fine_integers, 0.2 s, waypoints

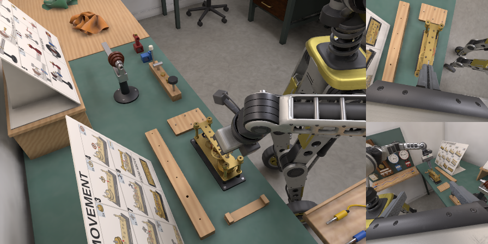R 411 -125 1196, -6 93 -35, 100 7 1, 110. L 410 386 976, 16 -37 -91, -92 -40 0, 2. Base. Camera 505 816 1536, 2 -68 -73, -100 4 -6
41108,-12477,119551,-14032,-15148,-9865,11000,40989,38559,97635,24013,-15677,5100,228,0,0,0

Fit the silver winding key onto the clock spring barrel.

41109,-12480,119550,-14032,-15147,-9865,11000,40989,38559,97035,24021,-15674,5110,0,-16,-2,0
